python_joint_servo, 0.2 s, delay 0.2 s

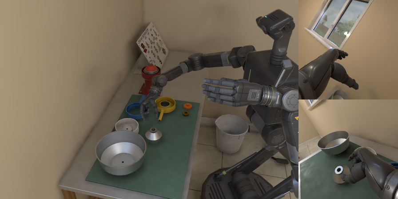R joints 59 46 -64 84 97 -36 27, 573 -132 119, -10 74 -67, 99 13 0, 34, tips 15 13 125, 15 80 125, 6 44 74, -9 40 65, -22 39 59. L joints 51 64 12 126 64 -65 95, 416 310 600, 66 -75 -10, -72 -59 -36, 96, tips 15 12 123, 21 -106 124, 4 -106 125, -13 -107 122, -28 -104 102. Torso joints 299. Base. Camera 718 999 1064, -10 -80 -59, -99 15 -3
right.servo_j([1.028, 0.808, -1.119, 1.464, 1.689, -0.622, 0.471])
right.gripper.move(0.034)
right.move_thumb(0.015, 0.013, 0.125)
right.move_index(0.015, 0.080, 0.125)
right.move_middle(0.006, 0.044, 0.074)
right.move_ring(-0.009, 0.040, 0.065)
right.move_little(-0.022, 0.039, 0.059)
left.servo_j([0.896, 1.112, 0.205, 2.197, 1.124, -1.127, 1.652])
left.gripper.move(0.096)
left.move_thumb(0.015, 0.012, 0.123)
left.move_index(0.021, -0.106, 0.124)
left.move_middle(0.004, -0.106, 0.125)
left.move_ring(-0.013, -0.107, 0.122)
left.move_little(-0.028, -0.104, 0.102)
torso.move(0.299)
base.move(0.000, 0.000, 0.000)

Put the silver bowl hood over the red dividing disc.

right.servo_j([1.016, 0.786, -1.152, 1.481, 1.631, -0.572, 0.525])
right.move_thumb(0.015, 0.014, 0.124)
right.move_little(-0.021, 0.039, 0.059)
left.servo_j([0.901, 1.113, 0.203, 2.195, 1.125, -1.127, 1.652])
